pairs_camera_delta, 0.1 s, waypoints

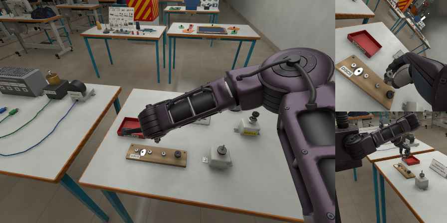R -35 93 536, 0 75 66, 9 -66 74, 13, tips 13 26 104, 20 51 106, 5 51 105, -8 36 47, -18 35 43. Base. Camera 546, 0 -74 -67

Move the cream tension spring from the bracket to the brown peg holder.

position x=-33 y=+3 z=+9 rotation rx=+0.1 ry=-0.3 rz=+0.0 grip=-13 thumb thumb_x=+1 thumb_y=+8 thumb_z=-2 index index_x=-1 index_y=-4 index_z=-1 middle middle_x=+0 middle_y=-3 middle_z=-1 ring ring_x=+0 ring_y=+0 ring_z=+0 little little_x=+0 little_y=+0 little_z=+0 | base forward=+0 left=+0 turn_left=+0.0
